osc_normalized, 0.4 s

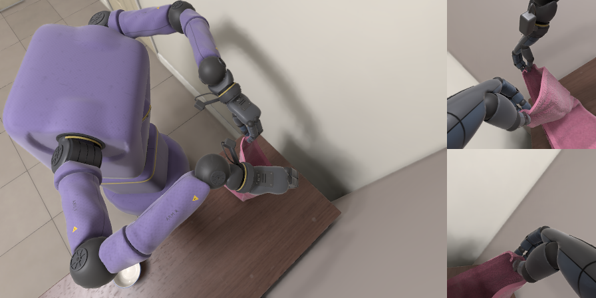R 692 -349 215, 40 1 -91, 91 -14 40, 1, tips 18 34 104, 26 51 106, 7 51 106. L 626 -204 187, 21 -30 -93, -70 61 -36, 0, tips 15 -31 106, 26 -47 108, 7 -47 108. Camera 564 -497 776, -2 40 -92, 100 -3 -4

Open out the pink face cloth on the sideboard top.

[0.298, -0.030, 0.389, 0.114, -0.062, -0.188, 1.00, 0.000, 0.000, 0.000, 0.000, 0.000, 0.000, 0.000, 0.000, 0.000, 0.109, 0.097, 0.495, -0.182, -0.041, 0.225, 1.00, 0.000, 0.000, 0.000, 0.000, 0.003, -0.006, 0.000, 0.000, 0.000]
